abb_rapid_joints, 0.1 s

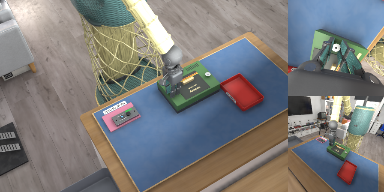R joints 136 0 15 101 -19 -38 113, 755 -99 100, 0 -2 -100, -100 -5 0, 21. Torso joints 677. Camera 1656 -651 1429, -56 25 -79, 51 85 -9
MoveAbsJ [135.6,0.5,14.7,100.5,-19.1,-37.7,112.8], vmax, fine, tool0;
g_MoveTo 21.1;
Set_torso [677.4];

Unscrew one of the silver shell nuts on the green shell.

MoveAbsJ [133.6,6.3,20.3,100.3,-30.1,-40.4,91.2], vmax, fine, tool0;
g_MoveTo 14.5;
Set_torso [678.4];
